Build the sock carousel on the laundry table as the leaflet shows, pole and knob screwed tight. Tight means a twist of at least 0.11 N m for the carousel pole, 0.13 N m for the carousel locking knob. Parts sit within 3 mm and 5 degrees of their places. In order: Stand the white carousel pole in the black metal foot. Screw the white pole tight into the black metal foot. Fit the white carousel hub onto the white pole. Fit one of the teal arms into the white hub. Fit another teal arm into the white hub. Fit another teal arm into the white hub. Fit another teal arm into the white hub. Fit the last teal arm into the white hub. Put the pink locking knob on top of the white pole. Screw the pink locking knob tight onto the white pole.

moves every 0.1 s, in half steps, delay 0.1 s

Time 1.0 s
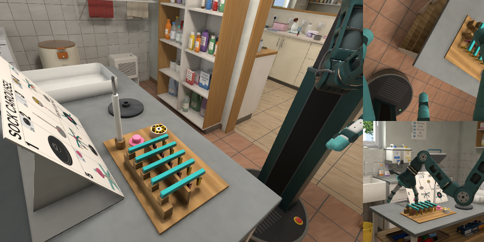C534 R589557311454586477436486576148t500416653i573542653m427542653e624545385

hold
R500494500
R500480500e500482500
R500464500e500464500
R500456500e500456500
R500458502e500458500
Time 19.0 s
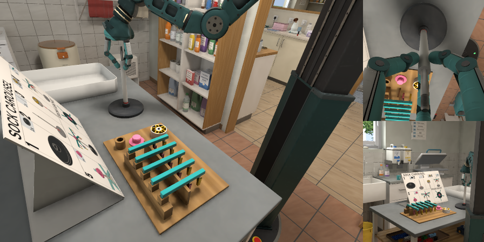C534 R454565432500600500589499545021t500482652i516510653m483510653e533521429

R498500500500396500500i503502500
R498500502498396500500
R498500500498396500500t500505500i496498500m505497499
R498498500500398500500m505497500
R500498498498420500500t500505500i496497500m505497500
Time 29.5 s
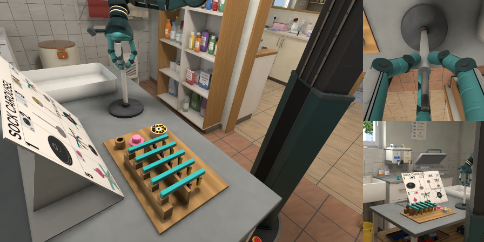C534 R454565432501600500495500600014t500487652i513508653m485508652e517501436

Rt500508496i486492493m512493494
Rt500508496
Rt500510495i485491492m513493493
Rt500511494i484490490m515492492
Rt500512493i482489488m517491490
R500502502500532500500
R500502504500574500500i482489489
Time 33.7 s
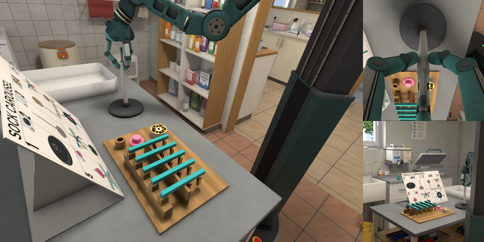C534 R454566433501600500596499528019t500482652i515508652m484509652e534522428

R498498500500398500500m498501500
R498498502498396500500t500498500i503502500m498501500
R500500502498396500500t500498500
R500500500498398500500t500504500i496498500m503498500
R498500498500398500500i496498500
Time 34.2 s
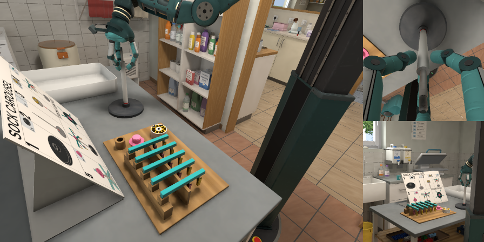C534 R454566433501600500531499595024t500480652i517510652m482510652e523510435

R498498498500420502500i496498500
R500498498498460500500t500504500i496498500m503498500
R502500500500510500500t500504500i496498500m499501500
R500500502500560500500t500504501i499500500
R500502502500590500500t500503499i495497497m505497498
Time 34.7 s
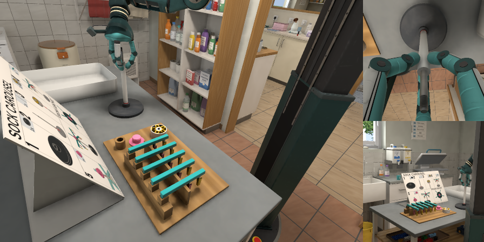C534 R454566432500600500514500599016t500485653i513508653m484509652e521507435

R502502502500600500500t500508495i488493493m512493494
R502502500500604500500t500513492i482490489m518490491
R502500500500606500500
R502500500502606500500
R502500500502606500500
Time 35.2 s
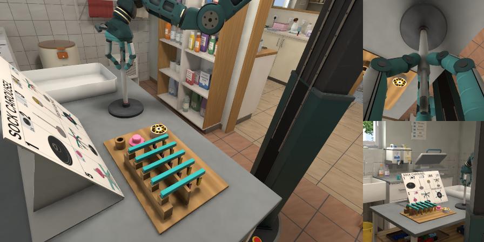C534 R454566433501600499585499553012t500486652i512507652m486508652e531519431

R502498500502588502500t500507496i490494494m510495495
R500498498502546502500t500501499i498499499m502499499
Rt500499500i501500500m499500500
R500500500t500499500i501501500m499501500
R500500500500484500500t500498500i501501500m498501500
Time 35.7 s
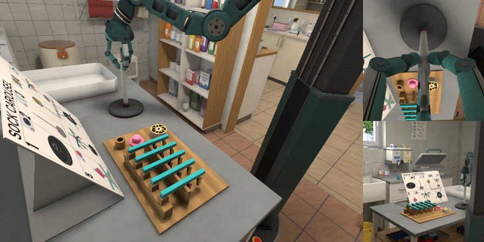C534 R454566433500600500600500505016t500485652i514508653m485509652e535523426

R502500500500444500500t500498500i502501500m498501500
R502500500500410500500t500495500i505503500m496502500
R500500500500398500500t500495500
R498500502500396500500i503502500m498501500
R498500502498396500500
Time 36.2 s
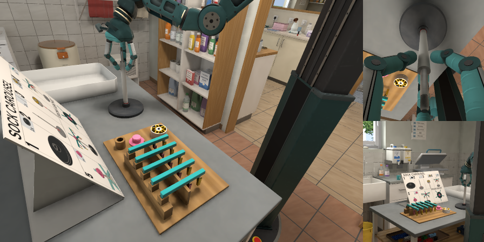C534 R454566433501600501568499573027t500479652i519511653m481511652e530518432

R498500500498396500500t500504501i495497500m503498501
R498498500500396500500i495497500
R500498498498414500500t500505500i495497500m504498500
R500498498498454500500t500506500i495497500m505497500
Rt500506500i495497500m505497500
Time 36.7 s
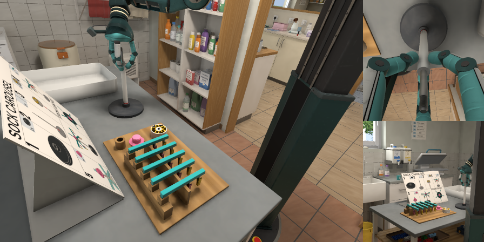C534 R454566432501600500495500600016t500484653i514508653m485509653e517501436

Rt500503500i500500499m501500500
Rt500505497i493496496m507496496
R500502500500516500500t500510494i486492491m513492492
R500500502502556500500t500514492i480489488m518490489
R500500502502592500500
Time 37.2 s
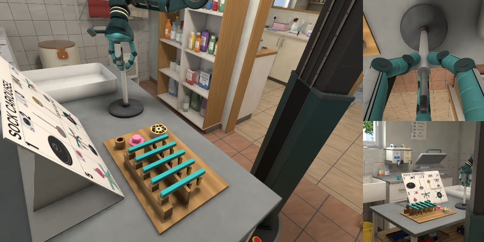C534 R454566433501600500505500600013t500486652i513507652m486508652e518502436

R502498502500604502500i482490489
R502498500500604502500
R502498500500604500500
R502498500500604500500
R502498500502604500500
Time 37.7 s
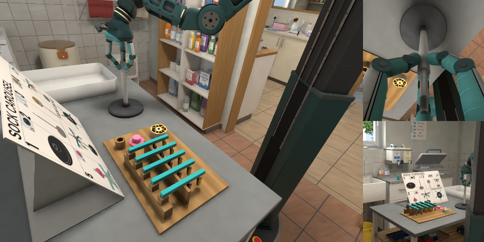C534 R454566433501600500590499544012t500486652i512507652m487508652e533521429

R502498500502588500500t500508496i489494494m511494494
R500498500500546502500t500501499i498499499m502499499
Rt500499500i501500500m499500500
Rt500499500i501501500m499501500
R500500500502482498500t500498500i501501500m499501500
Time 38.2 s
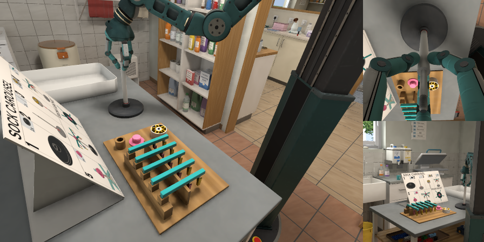C534 R454566433500600499600500505016t500484653i514508653m485509653e535523426

R502500498502442498500t500498500i502501500m498501500
R502500500500410498500t500494500i504503500m496502500
R500500502498398500500
R498500502498398500500
R498500500500396500500
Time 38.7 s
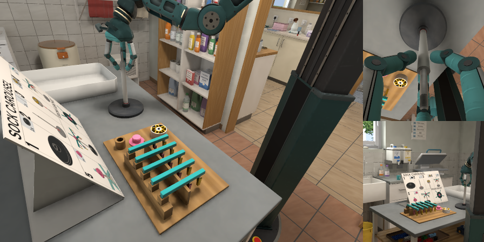C534 R454566433501600500568499574026t500478653i518511653m481511653e530517432

R500500500500396500500t500505500i495497500m505497500
R500500500498396500500
R500498498498414500500t500506500i495497500m505497500
R500498498498454500500t500506500i495497500m505497500
R500500500500500500500t500506500i499499500m505497500
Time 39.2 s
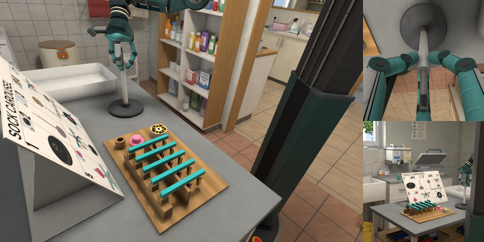C534 R454566432501600500497500600016t500484653i514508653m485508653e518503436

R500500502500550500500t500502499i496498498m504498498
R500502500500584500500t500507496i489494494m511494494
R500502500502600500500t500512492i483490489m517491489
R500500500502604500500t500515492i481489488m518489488
R500500500500604502500
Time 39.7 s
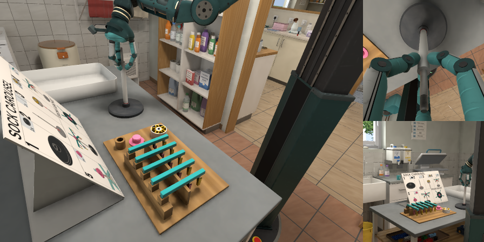C534 R454566433501600500563499578012t500486652i513507653m487507653e529516432

R500498500500604502500t500514493
R500498500500604500500
R500498500500596500500t500510495i487492493m513493493
R500498500502556502500t500503499i496498498m504498498
Rt500499500i501500500m499500500
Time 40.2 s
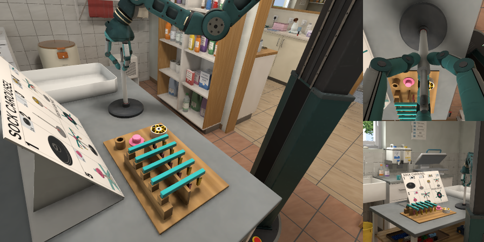C534 R454566433500600500600500505013t500486652i513508653m487508653e535523426

Rt500499500
R500500500500488500500t500498500i501501500m499501500
R500500500500450498500t500498499i502501499m498501499
R502500500500414498500t500494499i505503499m495503499
R500500500498400500500t500495500
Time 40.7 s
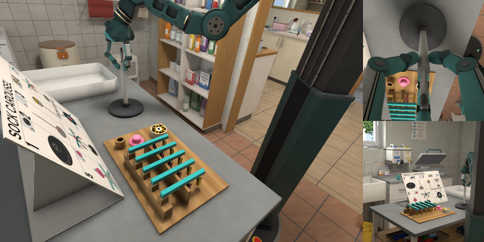C534 R454566433501600501592499539021t500481652i516509652m484509652e534522429

R500500500498398500500i503502500m497502500
R498500502498398500500
R498500500500396500500t500503500i497498500m503498500
R500500500500396500500t500505500i496498500m504498500
R500498500498408500500i496498500m504498500
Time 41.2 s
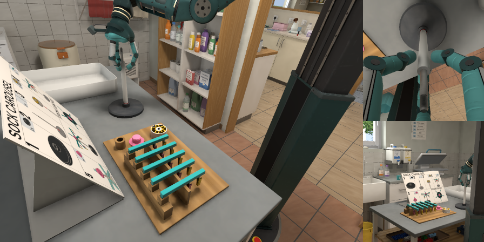C534 R454566433501600501529499596024t500480652i518510652m482510652e525512434

R500498500498444500500t500505500i496498500m504498500
R500500500500490500500t500505500i496498500m504498500
R500502500500540500500t500505500i496498500m504498500
R500500500500578500500t500501499i499499499m501499499
R500502500500598500500t500505497i493496496m508496496
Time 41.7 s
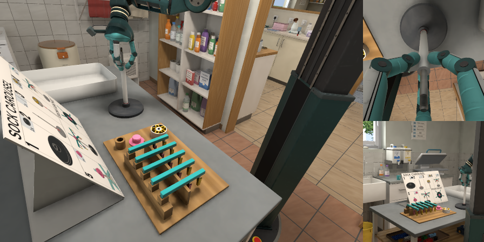C534 R454566433501600500524500597015t500485653i514508653m486508653e522509435

R500502500502604500500t500511494i486492492m514492492
R500500500502606500500t500515492i483490489m518490489
R502500500500606502500t500514493
R502500500500604502500
R502500500500600500500t500511495i487492493m514492492
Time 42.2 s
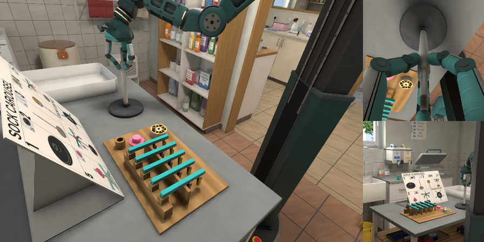C534 R454566433501600500595500532012t500486652i513507652m487507652e534522428

R500498500500564500500t500504498i495497497m505497497
Rt500499500i501500500m499500500
Rt500499500
R502500500502494500500t500498500i501501500m499501500
R502500500500460500500t500498500i502501500m498501500
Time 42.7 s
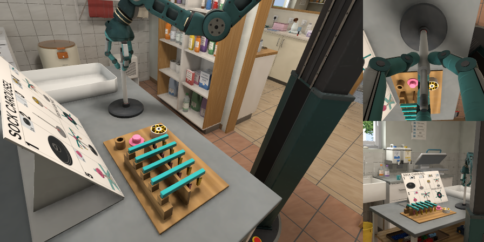C534 R454566433500600500600500506017t500484652i514508652m485509652e535523426

R502500500500420498500t500495500i504502500m496502500
R500500500500400500500t500495500
R498500500498396500500
R498500500498396500500i502501500
R498500500498396500500t500502500i499499500m502499500
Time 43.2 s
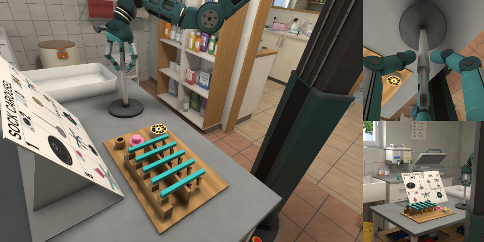C534 R454566433501600500558499581026t500478652i518510652m481511653e528516433

R498500500500398500500t500505500i496498500m504497500
R500498500500402500500
R500498498498436500500t500505500i496498500m505497500
R500498498498476500500t500505500i496498500m505497500
Rt500505500i496498500m501500500
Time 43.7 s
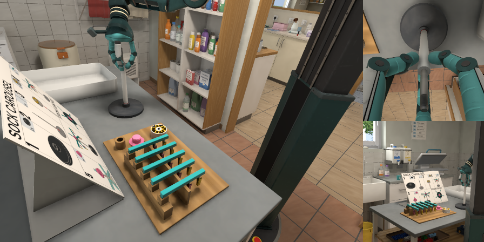C534 R454566432501600500494500600016t500485653i514508653m486508653e517501436

Rt500501499i498499499m503498498
R500502500500506500500t500506497i491495495m510494495
R498502502500542500500t500509495i487492492m514492492
R498500502502582500500
R500500500502600500500t500510495m514492492
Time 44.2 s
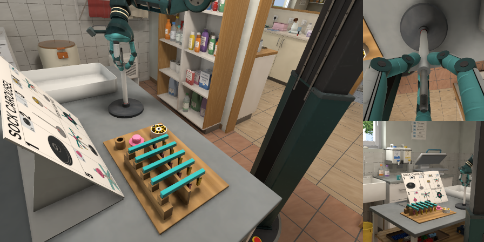C534 R454566433501600500525499597013t500486652i513507652m487508653e522509435

R500500500500604502500t500511495i486492492m516491491
R500500502500604502500t500512494i484491491m517490490
R502500500500604500500t500511495i486492492m516491491
R502500500500604500500t500509495i488493493m514492492
R500500500502600500500t500511494i486492491m515491491
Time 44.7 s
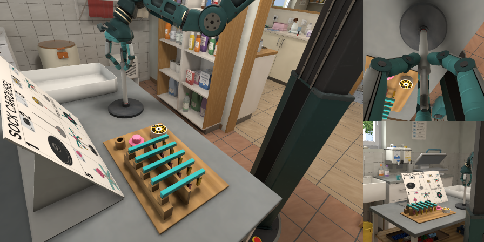C534 R454566433501600500594499533012t500486652i513508652m487507652e534522428

R500500500502566500500t500512494i484491491m517490490
R500498500500524502500t500514493i484491490
Rt500513493i483490490m517490489
R500498502500502500500
hold
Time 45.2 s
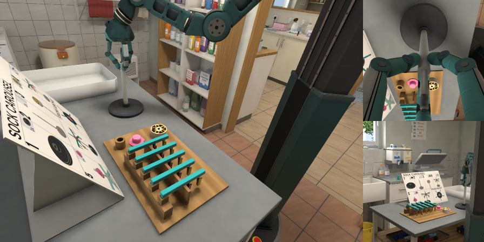C534 R454566433500600500600500505012t500486652i513508652m487507652e535523426

hold
Rt500507497i490494495m510494495
Rt500501500i499499500m501499500
Rt500499500i501500500m499500500
R500500500t500499500i501501500m499501500
Rt500498499i502501499m499501499
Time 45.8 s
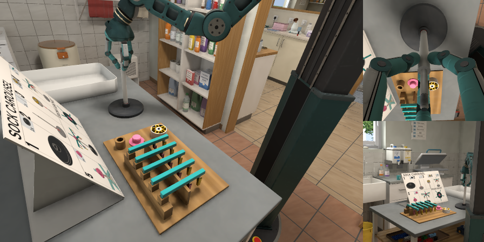C534 R454566433500600500600500504016t500484652i514508653m485509653e535523426

Rt500498499i502501499m499501499
Rt500495500i504502500m496502499
hold
hold
Rt500498500
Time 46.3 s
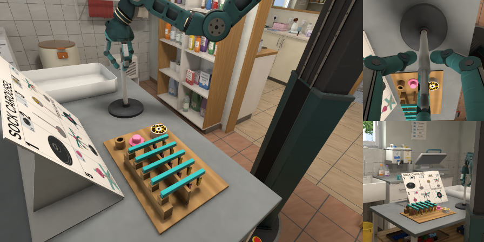C534 R454566433500600500600500504026t500479652i518511652m481511652e535523426

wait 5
R502500500
hold
hold
hold
R500494500500498500500t500494500i505503500m495503500
R500486500500494500500t500489500i510506500m490506500
R500474500500490500500t500484500i514508500m486508500
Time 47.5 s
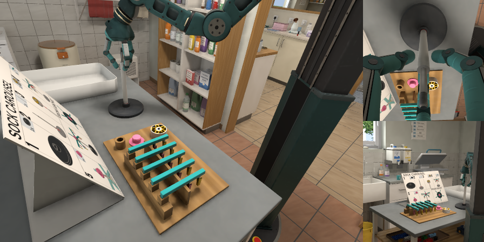C534 R454565433500600500600500506037t500472652i523513652m477513652e535523426

R500464498500484500500t500483500i516509500m484509500
R506460492500480504500t500485500i515508500m486508500
R512466484502480512500
R525484473501482520500
R535500461501482526500
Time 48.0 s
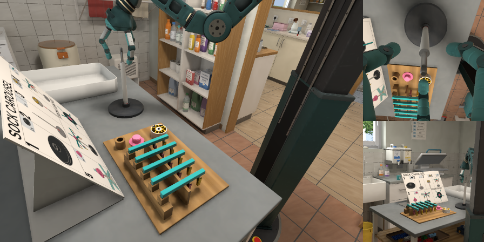C534 R457557429491600501597508523077t500453652i541524652m460523652e539526426

R546520449501482530500
R556536440501482530500
R564546430501480524500
R564552428502476514500
R564558428504472502500
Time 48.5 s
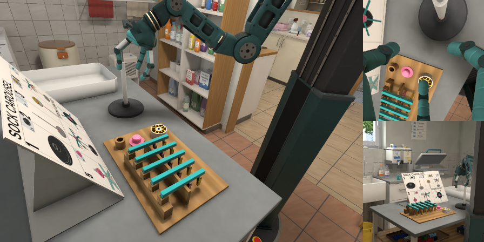C534 R472566412468595498586530541078t500452652i541524652m459524652e567539420

R562564428504470490500
R560570432505470480500
R556576438507470474500
R548580445507474472500
R539578455507478472500
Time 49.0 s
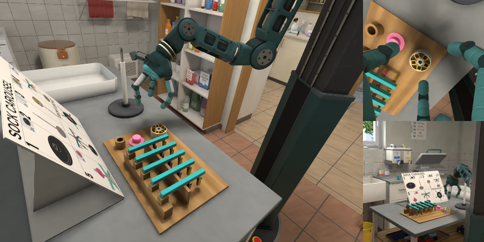C534 R487584396484599497576515563078t500452652i541524652m459524652e574541418

R529564469505484476500
R521548479503490482500
R512532488502494490500
R504516496
R500506500
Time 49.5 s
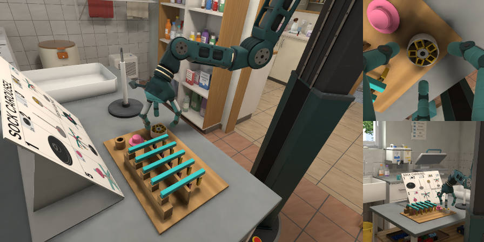C534 R493598389500600500570499572078t500452652i541524652m459524652e570540416

R500502500
hold
hold
R500504500
R500510500t500503500i498499500m502499500
R500520498t500502500
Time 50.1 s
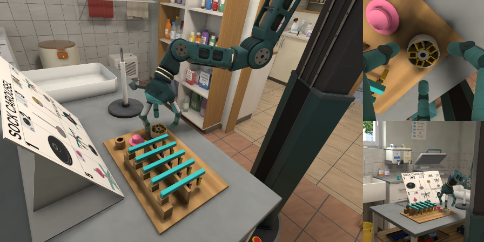C534 R493599389500600500570500572078t500453652i541524652m459524652e570540416

R498528498t500505499i493496499m507496499
R500530498498500500500t500503500i497498500m503498500
R500526500t500504500i496497500m504498500
R500520500t500501501i499499501m501500501
R500512500t500504501i496498501m504498501
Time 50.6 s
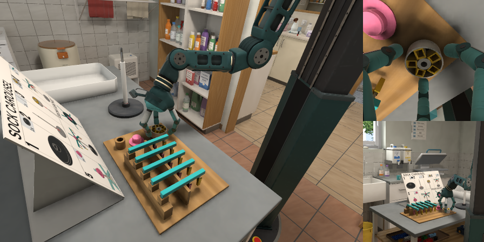C534 R493606389500600500570500572066t500458652i536521652m464521652e569540415

Rt500504500i496498500
Rt500505500i495497500m504498500
Rt500505500i495497500m505497500
Rt500505500i495497500
Rt500505500i499500500m501500500
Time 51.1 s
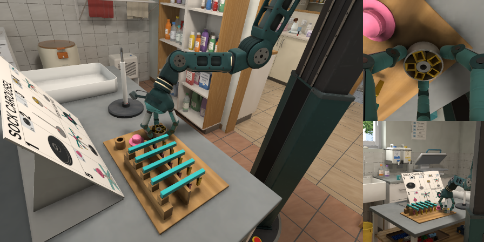C534 R493607389500600499570500572055t500465653i531518653m469518653e569540415

Rt500504499i495497498m505497498
Rt500507497i489494496m511494496
Rt500511496i484491494m516491494
hold
R500494500
R500486500i486492495
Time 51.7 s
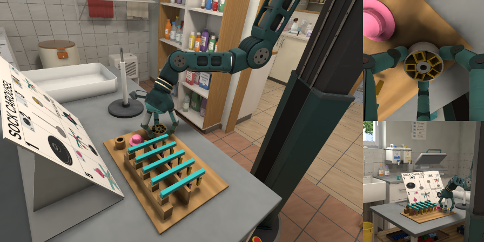C534 R493607389500600499570500572052t500466652i530517652m470517652e569540415

R496474504500500504500
R492460508500500506500
R485442518498500512500
R477428525497500518500
R469420535497500522500
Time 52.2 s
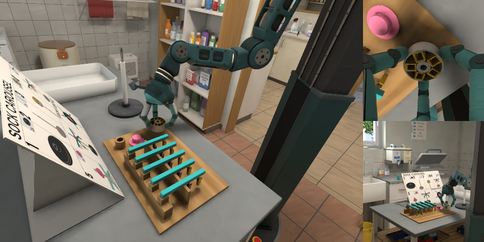C534 R490596391493600498569506572052t500466652i530517652m470517652e572540417

R463416543495500526500
R458414549497500526500
R456414551499500522500
R452414553499500518500
R452418553502500512500
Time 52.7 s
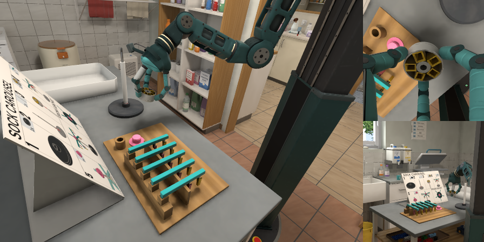C534 R480574402472596496566522571052t500466652i530517652m470517652e572540419

R450418555504500506500
R450420557506500500500
R450424559504500492500
R448430556502500486500
R448438554503500476500
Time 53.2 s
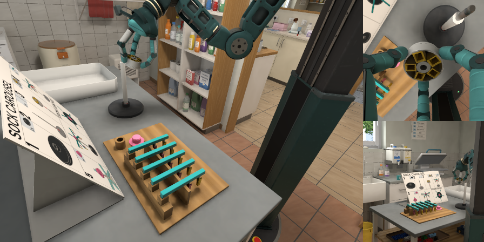C534 R465550419470595498566522572052t500466652i530517652m470517652e547531426

R452446555503500468500
R459462547501500468500
R469480535501500472500
R481498523501500480500
R490508514500500490500
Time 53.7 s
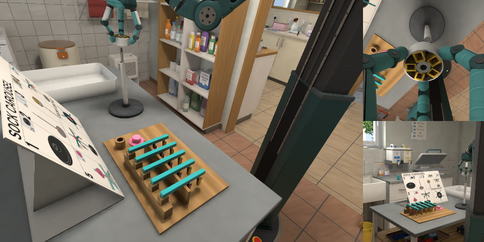C534 R455540432497600500569502573052t500466652i530517652m470517652e526513433

R496510506500500496500
R498510500
hold
R500504500
hold
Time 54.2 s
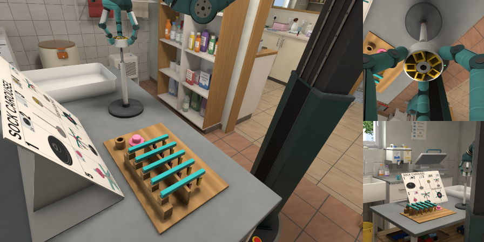C534 R454543433500600500569500573052t500466652i530517652m470517652e525512433

hold
hold
R500502498
R498506498498500500500
R498510500i485493495m515492495
R500510500i485493495m515492495
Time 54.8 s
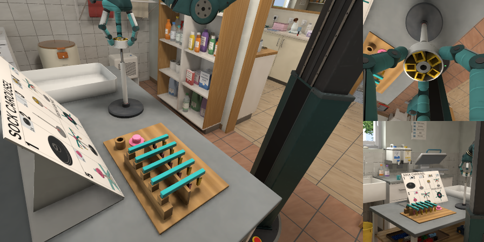C534 R454544433500600499569501573052t500466652i530517652m470517652e525513433

R500508500i485493495m515492495
R500508500i485493495m515492495
R500508500i485493495m515492495
R500508500i485493495m515493495
R500508500i485493495m515493495
